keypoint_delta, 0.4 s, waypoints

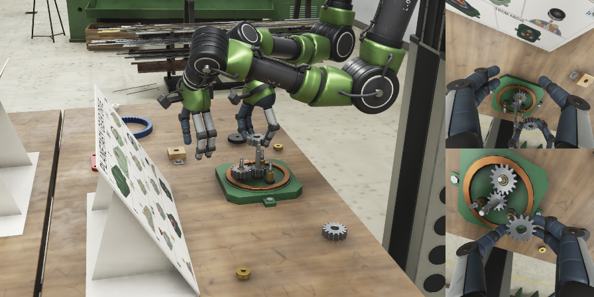R 86 523 1248, 0 100 1, -65 -1 76, 41, tips 0 -29 145, 12 29 146, -12 29 147. L -59 486 1115, 0 100 0, -46 0 89, 64, tips 0 41 145, 12 -41 147, -12 -40 146. Base. Camera 622, 0 41 91, 100 0 0

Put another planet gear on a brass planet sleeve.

R511500481494499510508500485t500512497i500490498m500491498 L500500500498500505502500497t500501500i500500499m500500500 B500501500
